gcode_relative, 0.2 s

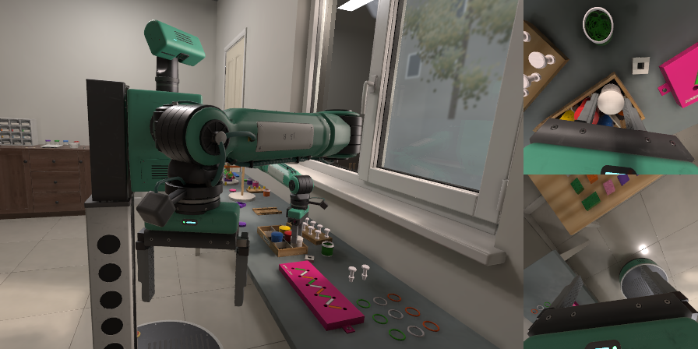R 79 -683 263, 1 -1 -100, -95 32 -1, 110. L 524 -94 55, 0 0 -100, -69 -72 0, 46. Base. Camera 42 -1041 494, 32 93 -19, 95 -31 6

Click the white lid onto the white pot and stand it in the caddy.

T2 G91 G1 X0.4 Y0.0 Z-2.6 A0.0 B0.0 C0.0 S33.8
